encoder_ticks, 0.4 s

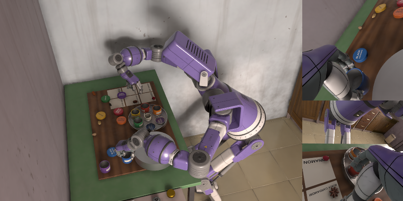R joints 113 57 -67 85 121 -112 -97, 455 -281 116, 0 0 -100, -71 71 0, 78, tips 15 0 125, 24 94 126, 6 93 126, -10 40 66. L joints 119 58 -85 106 80 -56 15, 565 180 75, 0 0 -100, -82 57 0, 45, tips 15 -16 124, 24 -76 126, 7 -75 126, -10 -41 58. Torso joints 326. Base. Camera 572 1262 1396, -10 -74 -67, -98 18 -5
3331,2701,1286,3017,3422,772,944,78,15,0,125,24,94,126,6,93,126,-10,40,66,3407,2713,1078,3250,2955,1411,2216,45,15,-16,124,24,-76,126,7,-75,126,-10,-41,58,326,0,0,2048

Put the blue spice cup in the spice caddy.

3327,2700,1284,3016,3420,774,940,79,15,0,125,24,94,126,6,93,126,-10,40,66,3485,2684,1094,3295,3019,1335,2230,31,17,-36,121,23,-67,124,6,-65,123,-10,-43,56,329,0,0,2048
